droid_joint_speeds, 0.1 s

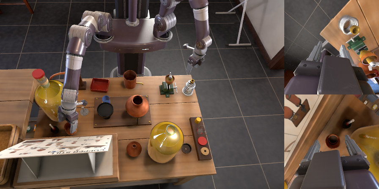R joints 16 51 11 67 -20 33 44, 612 -387 803, 26 -27 -93, -71 -71 1, 85. L joints 35 2 32 116 0 30 0, 296 352 843, 0 -1 -100, 58 -81 0, 60. Torso joints 591. Base. Camera 1039 -84 1813, -50 9 -86, 9 99 6

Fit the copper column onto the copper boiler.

[0.02, 0.14, 0.09, -0.04, -0.05, -0.20, 0.08, 0.10, 0.01, 0.00, 0.00, 0.00, 0.00, 0.00, -0.01, 0.36, 0.000, 0.000, 0.000, 0.00]
